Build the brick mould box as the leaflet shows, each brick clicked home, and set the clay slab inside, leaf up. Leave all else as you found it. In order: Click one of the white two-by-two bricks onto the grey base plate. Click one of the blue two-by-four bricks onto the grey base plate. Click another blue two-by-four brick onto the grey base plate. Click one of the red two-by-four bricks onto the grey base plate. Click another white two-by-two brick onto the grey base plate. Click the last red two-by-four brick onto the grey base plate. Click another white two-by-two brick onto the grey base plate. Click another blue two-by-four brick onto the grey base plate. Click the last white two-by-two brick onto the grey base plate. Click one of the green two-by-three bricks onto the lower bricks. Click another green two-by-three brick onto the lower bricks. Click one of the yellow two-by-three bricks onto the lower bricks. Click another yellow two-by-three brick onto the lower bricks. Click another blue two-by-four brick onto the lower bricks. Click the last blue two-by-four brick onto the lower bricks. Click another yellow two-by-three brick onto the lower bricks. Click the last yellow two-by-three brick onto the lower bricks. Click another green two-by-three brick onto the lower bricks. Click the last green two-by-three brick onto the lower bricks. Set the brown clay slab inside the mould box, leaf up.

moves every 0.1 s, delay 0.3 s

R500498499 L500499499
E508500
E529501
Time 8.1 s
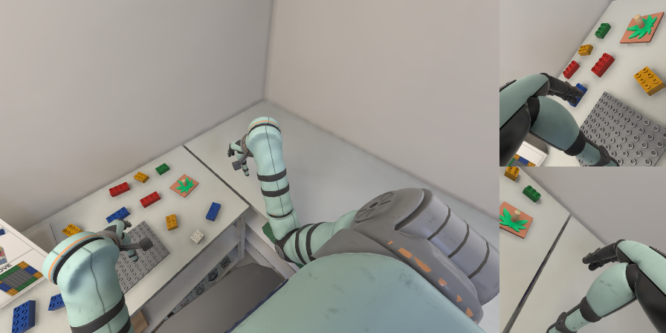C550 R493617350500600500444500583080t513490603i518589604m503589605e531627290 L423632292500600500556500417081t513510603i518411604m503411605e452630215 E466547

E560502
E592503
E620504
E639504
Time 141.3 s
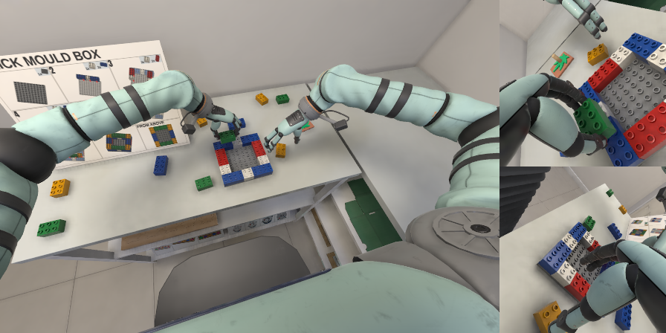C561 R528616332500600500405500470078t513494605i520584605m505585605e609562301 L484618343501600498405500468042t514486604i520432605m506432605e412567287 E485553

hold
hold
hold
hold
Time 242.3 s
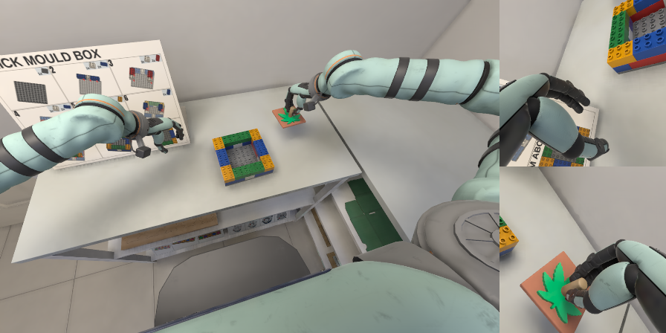C561 R536607359500600500450499587006t514530604i520550605m505546605e610544302 L445616331500600500450500413047t513490604i520431605m506432606e381571259 E485553

R456498465499504500500
R458499466500503500500
R464502471500502500500e462508521
R471506476500502500500e466507517
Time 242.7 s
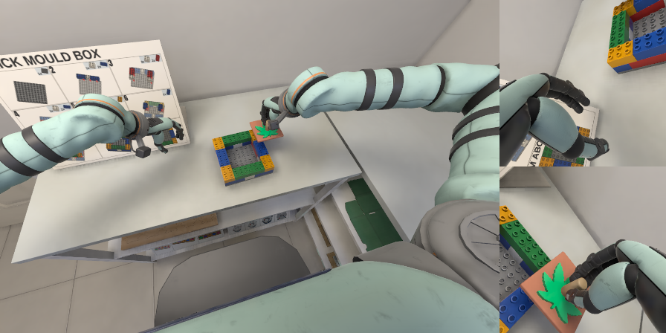C561 R514606342500600500455500590005t514530604i520550605m505546605e600549311 L445616331500600500450500413047t513490604i520431605m506432606e381571259 E485553

R480511483500502501500
R491516492t499510497
R498514497
hold
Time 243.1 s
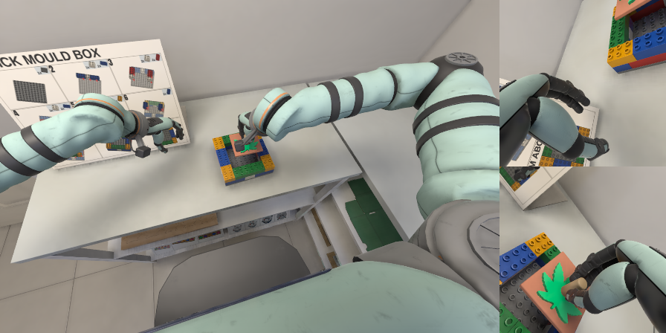C561 R499609330500600501459500591005t514530604i520550605m505546605e584553320 L445615331500600500450500413047t513490604i520431605m506432606e381571259 E485553

hold
R501498499
hold
hold
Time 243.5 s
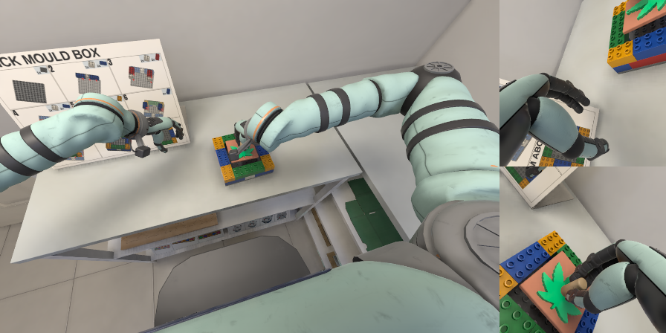C561 R498614329499600500459499591005t513530604i520550605m505546605e580557321 L445615331500600500450500413047t513490604i520431605m506432606e381571259 E485553

hold
R501498500500501500500
hold
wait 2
R501501499502497499500
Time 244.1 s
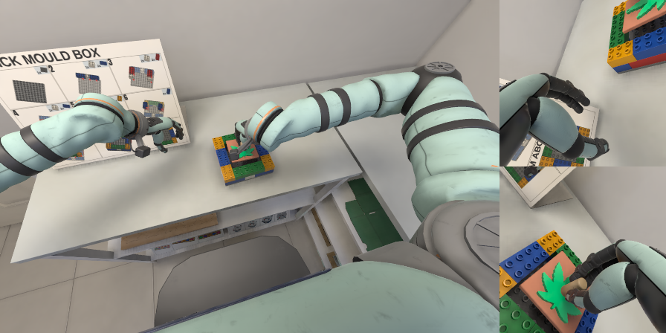C561 R498614329499600500460500591005t513530604i520550605m505546605e581557321 L445615331500600500450500413047t513490604i520431605m506432606e381571259 E485553

R502503500504495499500
R502506500
R501510499
R500514499
R500516499
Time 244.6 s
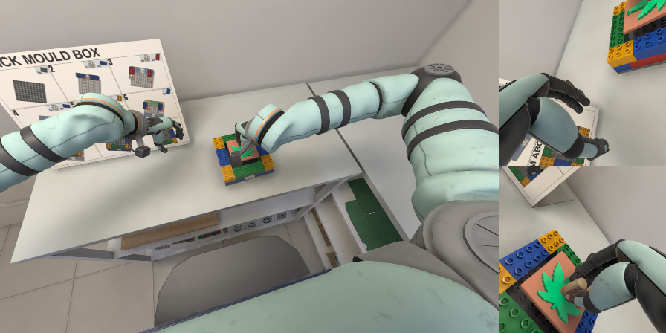C561 R498614330500600502457498590005t513530604i520550605m505546605e582558320 L445615331500600500450500413047t513490604i520431605m506432606e381571259 E485553

R500516498
R501514498
R501509499
R500505499
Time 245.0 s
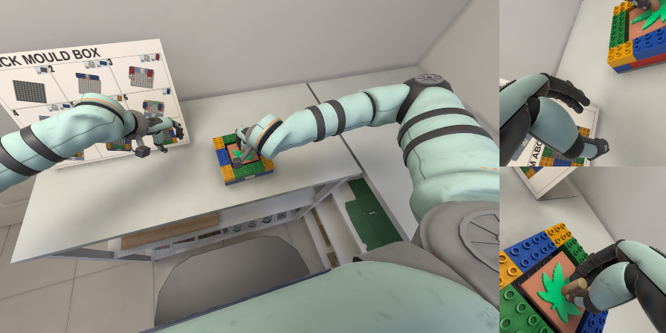C561 R499620330500600503456497590005t513530604i520550605m505546605e581563320 L445615331500600500450500413047t513490604i520431605m506432606e381571259 E485553

R500502499
R500501499
R500502499
hold
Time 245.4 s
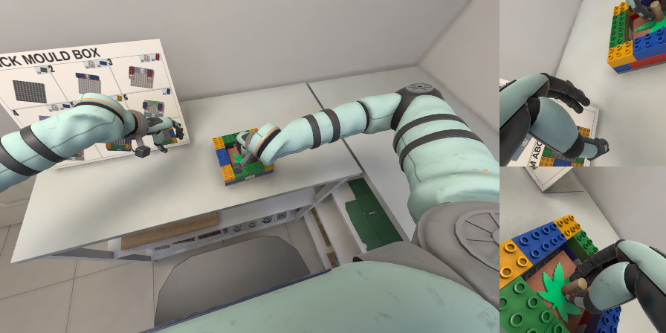C561 R499626330500600504456497590005t513529604i520550605m505546605e581566319 L445615331500600500450500413047t513490604i520431605m506432606e381571259 E485553

hold
R500499499t499508497i499495498m500497498
R500498499t500503499i500498499m500499499
R500497499t500499500i500501500m500501500
Rt500499500i500502500m500501500
R500496499t500498500i500502500m500502500
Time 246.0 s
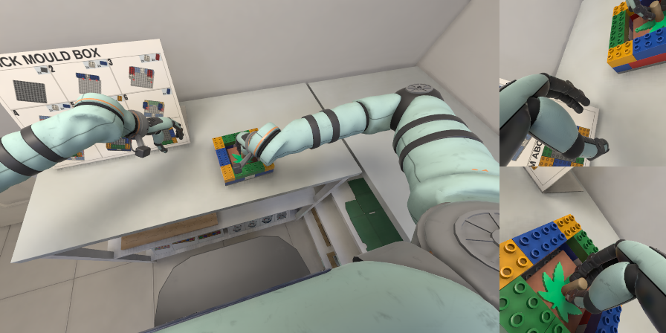C561 R499626330500600504456497590005t513529604i520549605m505545604e581566319 L445615331500600500450500413047t513490604i520431605m506432606e381571259 E485553

R501493499t500498500i500502500m500502500
R501485499t500494500i500505500m500508500
R501476499t500489500i500510500m500514500
R503468499t500488500i499512500m500515500
